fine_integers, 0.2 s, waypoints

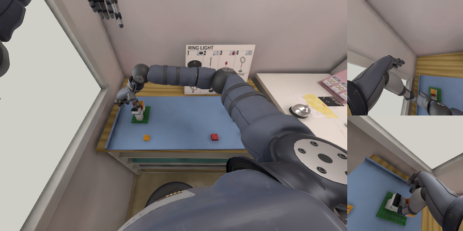R 567 22 971, 1 0 -100, 47 88 0, 28, tips 16 17 106, 16 77 107, 6 44 74, -10 40 66, -21 39 60. L 647 -45 1312, 0 0 -100, -98 -18 0, 96, tips 15 12 123, 21 -106 124, 4 -106 125, -13 -107 122, -28 -104 102. Head -24 53. Camera 116 -30 1427, 55 -24 -80, -40 -92 0
56676,2237,97061,7581,30415,-19,2785,1609,1742,10647,1632,7685,10733,629,4370,7428,-982,4000,6633,-2129,3935,6003,64723,-4514,131206,-24091,20125,-52,9600,1503,1197,12309,2111,-10565,12424,396,-10619,12530,-1255,-10691,12154,-2816,-10436,10223,-4112,9283

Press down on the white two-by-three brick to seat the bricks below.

56702,2028,95954,7594,30468,-7,3080,1611,1437,10654,1635,7684,10719,630,4371,7439,-984,4000,6641,-2105,3938,6012,64937,-4518,131099,-24100,20132,-31,9600,1502,1197,12309,2111,-10565,12424,396,-10618,12530,-1256,-10691,12154,-2816,-10436,10223,-4109,9283
